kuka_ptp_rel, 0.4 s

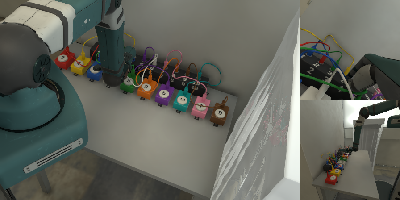R joints -34 93 80 -66 10, 566 368 807, 42 41 -81, 75 35 56, 0, tips 16 40 123, 17 50 125, 6 43 68. Torso joints 831. Base. Camera -12 -411 1653, 46 48 -75, 79 -60 9

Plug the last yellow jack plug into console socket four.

PTP_REL {A1 -0.21, A2 -1.28, A3 3.06, A4 -1.78, A5 0.07}
SET_thumb({thumb_x -0.4, thumb_y 2.1, thumb_z -0.1})
SET_index({index_x 0.0, index_y -1.7, index_z -1.1})
SET_middle({middle_x 0.0, middle_y 0.1, middle_z -2.8})
